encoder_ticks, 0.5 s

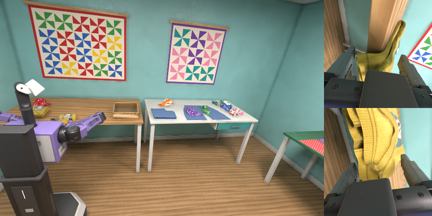R joints 95 31 61 111 -164 -67 44, 596 -17 -6, 90 32 -30, 31 2 95, 94. L joints 103 41 51 119 -23 68 13, 591 104 -4, 93 -23 -30, 31 1 95, 94. Torso joints 587. Base. Camera -969 -683 881, 90 -17 -39, -14 -99 9
3124,2402,2740,3315,184,1290,2547,94,3220,2515,2623,3400,1782,2818,2200,94,587,0,0,2048

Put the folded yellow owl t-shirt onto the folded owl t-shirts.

3131,2408,2742,3328,193,1284,2544,84,3230,2522,2622,3415,1786,2823,2194,85,587,0,0,2048
